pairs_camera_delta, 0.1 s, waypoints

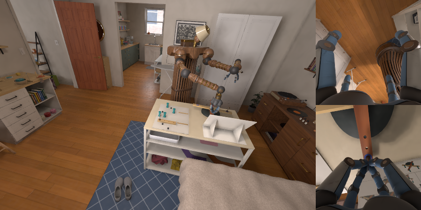R 654 78 1547, -5 85 52, 31 51 -80, 8, tips 0 -15 178, 14 0 179, 0 12 178, -13 -1 179. L 1202 -423 2153, -6 85 53, 6 53 -84, 195, tips 0 110 179, 110 0 179, 0 -110 179, -110 0 179. Base. Camera 1790, 6 -85 -53

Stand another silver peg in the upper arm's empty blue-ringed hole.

R: position x=+0 y=+0 z=+0 rotation rx=+0.7 ry=+0.2 rz=+0.5 grip=+16 thumb thumb_x=+0 thumb_y=-8 thumb_z=+0 index index_x=+9 index_y=+0 index_z=+0 middle middle_x=+0 middle_y=+10 middle_z=+0 ring ring_x=-10 ring_y=+0 ring_z=+0 | L: position x=-1 y=+0 z=+0 rotation rx=+0.0 ry=+0.0 rz=-0.1 | base forward=+0 left=+0 turn_left=+0.0
